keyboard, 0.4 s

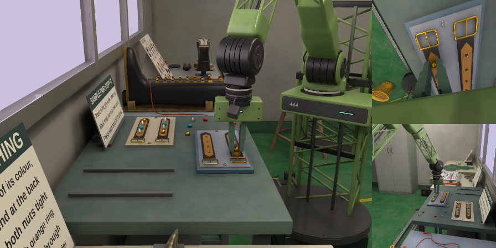R 126 360 899, 0 100 0, -100 0 0, 13. Base. Camera 1181, 0 30 95, 100 0 0

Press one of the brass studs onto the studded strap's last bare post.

> r1 x13
